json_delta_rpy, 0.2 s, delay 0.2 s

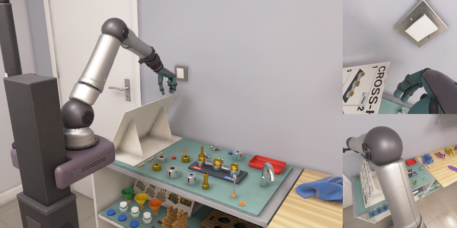R 697 72 313, -4 -12 -99, 97 -26 0, 38, tips 15 21 125, 24 73 125, 6 73 125, -10 40 66, -21 39 59. Base. Camera -606 -882 724, 77 55 -32, 58 -82 -1

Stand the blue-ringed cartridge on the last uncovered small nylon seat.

{"arm": {"position": {"x": 0.4, "y": 0.2, "z": -0.3}}, "base": {"forward": -0.2, "left": 53.3, "turn_left": 0.1}}
